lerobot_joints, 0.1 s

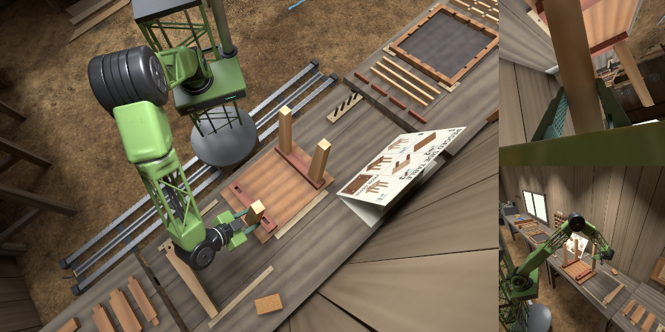R joints 5 42 99 46 76 43, 803 106 262, -31 73 -61, -95 -30 12, 46. Torso joints 643. Base. Camera 993 157 1157, -39 -2 -92, 25 96 -13
{"j1.pos": 4.9, "j2.pos": 42.3, "j3.pos": 99.4, "j4.pos": 46.2, "j5.pos": 75.5, "j6.pos": 43.0, "grip.pos": 44, "t1.pos": 642.7, "forward.pos": 0.0, "left.pos": 0.0, "turn_left.pos": 0.0}

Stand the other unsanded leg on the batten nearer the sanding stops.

{"j1.pos": 4.1, "j2.pos": 42.9, "j3.pos": 99.7, "j4.pos": 48.8, "j5.pos": 79.2, "j6.pos": 36.4, "grip.pos": 35, "t1.pos": 642.8, "forward.pos": 0.0, "left.pos": -0.3, "turn_left.pos": 0.0}
